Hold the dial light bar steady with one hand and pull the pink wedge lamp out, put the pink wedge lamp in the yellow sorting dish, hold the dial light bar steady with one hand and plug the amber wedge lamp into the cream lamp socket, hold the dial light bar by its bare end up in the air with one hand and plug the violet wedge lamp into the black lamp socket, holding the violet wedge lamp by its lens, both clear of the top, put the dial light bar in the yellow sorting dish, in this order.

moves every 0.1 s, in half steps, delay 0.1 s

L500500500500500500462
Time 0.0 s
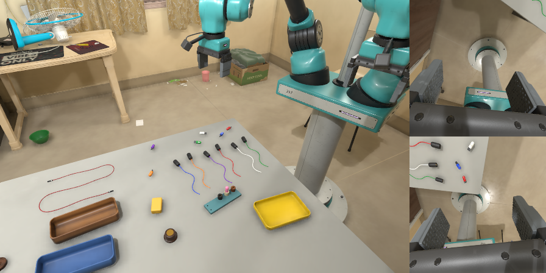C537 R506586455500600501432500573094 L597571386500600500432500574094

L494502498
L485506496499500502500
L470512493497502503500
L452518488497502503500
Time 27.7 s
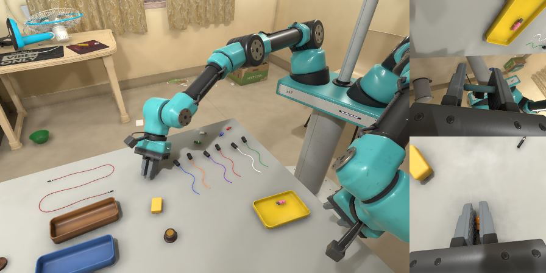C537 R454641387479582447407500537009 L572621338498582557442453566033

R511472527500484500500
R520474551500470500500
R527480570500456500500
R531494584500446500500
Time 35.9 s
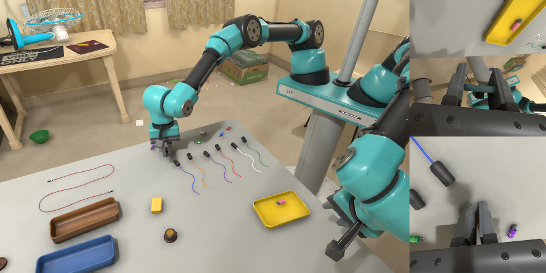C537 R465643415502600491402500479009 L572621339497582557442452566033

R527460489492488501500 L444498539507494516500
R549454479485478503500 L430500548510494522500
R570456470479470503500 L423502550512494523500
R588460461476464503500 L423510550513494522500
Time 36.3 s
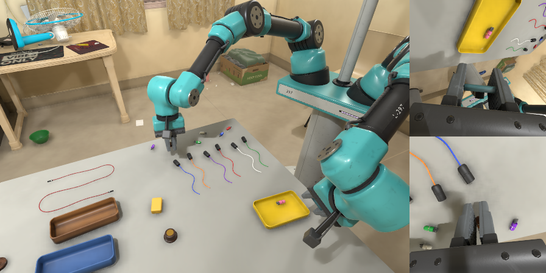C537 R471635412502599485405497470009 L560621347486578561446442561033

R596464461473460504500 L423512550512492523500
R603468459471456504500 L423518550512492523500
R603472459469456503500 L425522549512494523500
R604478454470456501500 L426528547512494523500
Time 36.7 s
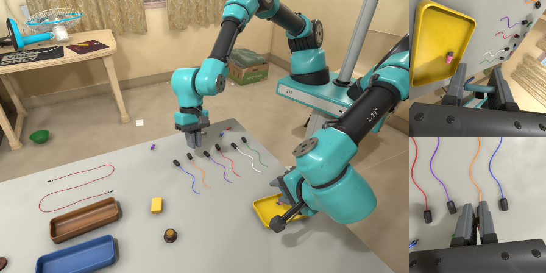C537 R492627404506594466418486445009 L543624358470568567454428553033

R604484454469456503500 L429530547510494522500
R607492454468454504500 L435530542510494519500
R607498454471454504500 L446530536508494515500
R601504455472458502500 L464526524507496511500
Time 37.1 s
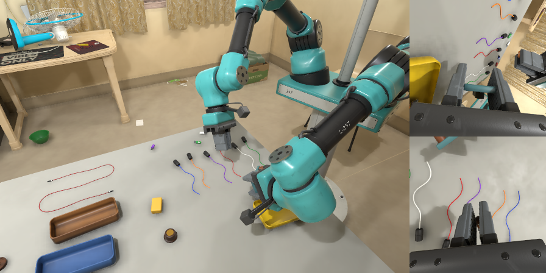C537 R515623394518584449441468426009 L527630368458557571465418545033

R591510457475462502500 L477518515504496508500
R572518461480470502500 L489514507
R553522466487480500500
R529528472493492499500
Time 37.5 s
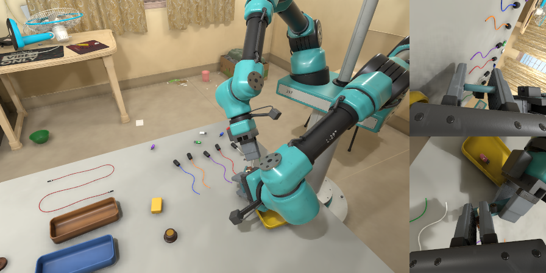C537 R535625385531575442463453420009 L521634372453552571468415541033

R515526476
R510522482 L500502500
R506512490
hold
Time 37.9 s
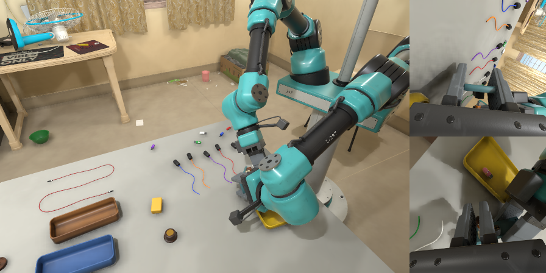C537 R540630380533573441466451420009 L521635372453552571468415541033

hold
R500500500
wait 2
R496498502498500496500
R493496502498500493500
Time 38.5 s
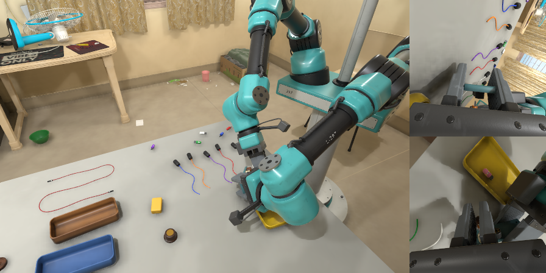C537 R540631380534573441466451420009 L521635372453552571468415541033

R492500504
R493502502
R493504502
R493504502
